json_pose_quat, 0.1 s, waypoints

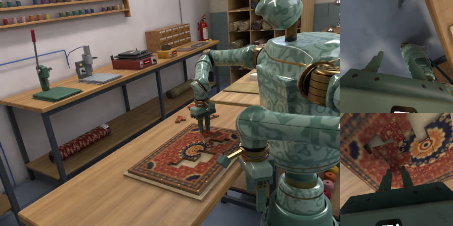R 353 -216 939, -1 0 -100, 87 49 -1, 26. L 331 392 1014, -1 0 -100, 0 -100 0, 69. Base. Camera 543 1003 1511, -3 -93 -36, -99 8 -12
{"right": {"position": [0.353, -0.216, 0.939], "rotation": [0.002, -0.506, -0.863, 0.002], "gripper": 0.026}, "left": {"position": [0.331, 0.392, 1.014], "rotation": [0.001, 1.000, 0.000, -0.004], "gripper": 0.069}, "base": [0.000, 0.000, 0.000]}

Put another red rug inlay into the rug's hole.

{"right": {"position": [0.326, -0.202, 0.919], "rotation": [0.002, -0.352, -0.936, 0.002], "gripper": 0.001}, "left": {"position": [0.331, 0.391, 1.014]}, "base": [0.000, 0.000, 0.001]}
